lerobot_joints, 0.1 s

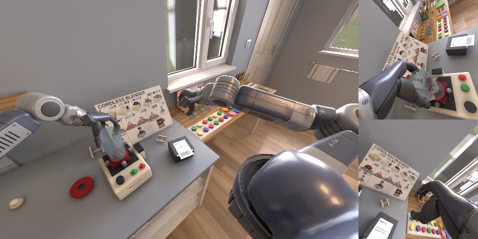R joints 88 99 -73 120 67 -58 50, 483 -323 331, 33 -2 -94, 94 -10 33, 38, tips 15 20 124, 24 74 126, 6 74 125, -10 40 66, -22 39 60. L joints 22 94 -81 73 92 -64 -1, 578 1 264, -1 1 -100, -61 79 1, 88, tips 15 5 125, 24 -98 125, 6 -98 125, -10 -40 61, -21 -39 55. Torso joints 603. Base. Head -33 39. Camera 105 -47 654, 65 -42 -64, -54 -84 0
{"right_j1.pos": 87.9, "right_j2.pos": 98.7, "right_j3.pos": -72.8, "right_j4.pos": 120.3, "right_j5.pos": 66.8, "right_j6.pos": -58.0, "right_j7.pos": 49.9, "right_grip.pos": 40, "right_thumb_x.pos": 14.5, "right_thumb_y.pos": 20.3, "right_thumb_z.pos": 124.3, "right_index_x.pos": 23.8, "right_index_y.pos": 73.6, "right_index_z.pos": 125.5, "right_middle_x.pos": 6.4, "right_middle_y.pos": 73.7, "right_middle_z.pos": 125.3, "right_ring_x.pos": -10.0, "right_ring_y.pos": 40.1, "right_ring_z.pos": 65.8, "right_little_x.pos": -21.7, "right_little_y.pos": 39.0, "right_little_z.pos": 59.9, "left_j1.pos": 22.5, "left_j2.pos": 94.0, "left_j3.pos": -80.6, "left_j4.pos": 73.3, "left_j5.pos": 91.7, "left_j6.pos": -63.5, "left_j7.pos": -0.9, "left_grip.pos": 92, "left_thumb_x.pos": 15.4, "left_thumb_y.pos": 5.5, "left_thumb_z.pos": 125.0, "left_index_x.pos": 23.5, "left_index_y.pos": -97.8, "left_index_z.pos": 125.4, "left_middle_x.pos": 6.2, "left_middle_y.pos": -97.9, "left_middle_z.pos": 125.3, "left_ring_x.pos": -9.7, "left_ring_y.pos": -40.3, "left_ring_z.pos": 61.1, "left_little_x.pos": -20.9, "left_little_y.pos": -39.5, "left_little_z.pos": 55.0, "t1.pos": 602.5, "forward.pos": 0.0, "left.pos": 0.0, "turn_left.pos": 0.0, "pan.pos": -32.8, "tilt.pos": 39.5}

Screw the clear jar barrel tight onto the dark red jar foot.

{"right_j1.pos": 88.0, "right_j2.pos": 98.6, "right_j3.pos": -73.0, "right_j4.pos": 120.4, "right_j5.pos": 66.6, "right_j6.pos": -57.9, "right_j7.pos": 50.0, "right_grip.pos": 40, "right_thumb_x.pos": 14.7, "right_thumb_y.pos": 20.4, "right_thumb_z.pos": 124.3, "right_index_x.pos": 23.8, "right_index_y.pos": 74.1, "right_index_z.pos": 125.2, "right_middle_x.pos": 6.4, "right_middle_y.pos": 73.9, "right_middle_z.pos": 125.1, "right_ring_x.pos": -10.0, "right_ring_y.pos": 40.0, "right_ring_z.pos": 65.9, "right_little_x.pos": -21.5, "right_little_y.pos": 39.0, "right_little_z.pos": 60.0, "left_j1.pos": 18.8, "left_j2.pos": 90.3, "left_j3.pos": -74.7, "left_j4.pos": 62.0, "left_j5.pos": 102.5, "left_j6.pos": -72.0, "left_j7.pos": -33.1, "left_grip.pos": 76, "left_thumb_x.pos": 15.4, "left_thumb_y.pos": -6.3, "left_thumb_z.pos": 127.4, "left_index_x.pos": 22.8, "left_index_y.pos": -90.2, "left_index_z.pos": 126.4, "left_middle_x.pos": 6.0, "left_middle_y.pos": -93.6, "left_middle_z.pos": 125.9, "left_ring_x.pos": -9.7, "left_ring_y.pos": -40.8, "left_ring_z.pos": 58.4, "left_little_x.pos": -20.8, "left_little_y.pos": -39.9, "left_little_z.pos": 53.3, "t1.pos": 603.3, "forward.pos": 0.1, "left.pos": -0.1, "turn_left.pos": 0.0, "pan.pos": -32.8, "tilt.pos": 39.5}
